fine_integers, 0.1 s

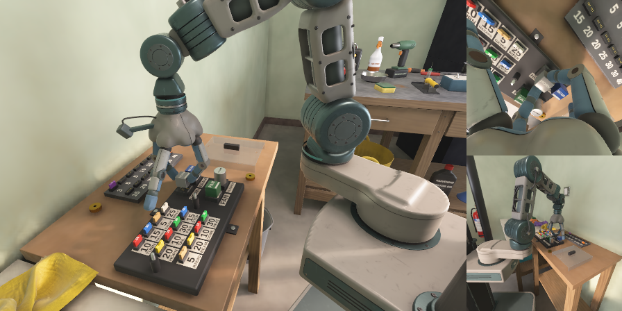R 439 248 69, -1 0 -100, 48 -88 0, 160, tips 0 -126 136, 21 0 155, 0 94 157, -21 0 155. Base. Camera 20 482 387, 63 -60 -50, -69 -72 -2
43868,24767,6878,30425,7737,-163,16040,0,-12637,13573,2076,0,15500,0,9392,15722,-2063,0,15509,0,0,0

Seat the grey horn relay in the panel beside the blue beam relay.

43878,24790,6181,30427,7736,-165,16040,0,-12644,13576,435,0,14606,0,9380,15725,-300,0,14616,3,2,1
